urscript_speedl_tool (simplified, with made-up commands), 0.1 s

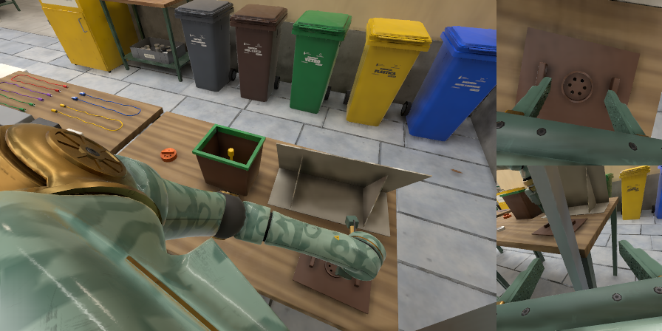R 381 647 -85, -8 15 99, 100 -2 8, 110. L 256 668 263, 14 94 31, 91 1 -42, 78. Base. Head 48 47. Camera 739, 0 73 69, 100 0 0

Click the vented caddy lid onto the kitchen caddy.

right: speedl(in_tool([0.000, 0.000, 0.000, 0.00, 0.00, 0.00]), a=5)
right: rq_move(0)
left: speedl(in_tool([-0.026, 0.001, 0.106, -0.02, 0.00, -0.05]), a=5)
left: rq_move(73)
set_base([0.000, 0.000, 0.00])
set_head([0.00, 0.00])
